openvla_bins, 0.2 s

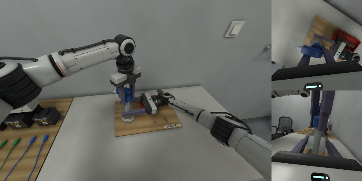R -66 95 554, -97 16 -19, -25 -61 76, 74. L -40 45 513, 0 76 65, 72 -45 53, 48. Base. Head -7 40. Camera 536, 0 -76 -64

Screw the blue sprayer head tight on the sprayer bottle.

128 125 131 127 134 133 178 130 129 127 126 123 123 17 128 128 128 128 128
